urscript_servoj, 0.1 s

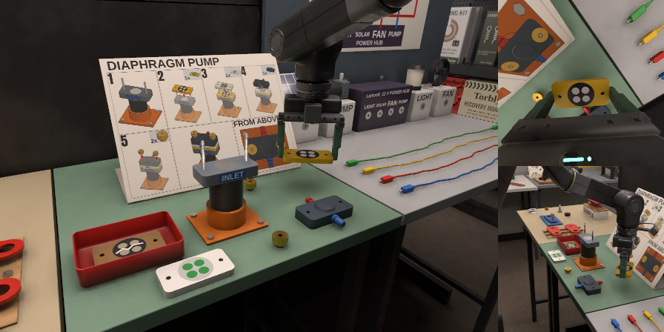R joints -52 46 68 0 66 39, 474 419 82, 0 0 -100, 22 -98 0, 103. Torso joints 430. Camera -204 329 340, 87 29 -40, 32 -95 1
servoj([-0.9028, 0.7981, 1.1837, -0.0020, 1.1595, 0.6803])
rq_move(17)
set_torso([0.430])

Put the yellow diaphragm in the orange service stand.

servoj([-0.9368, 0.7403, 1.1543, -0.0018, 1.2482, 0.7053])
rq_move(40)
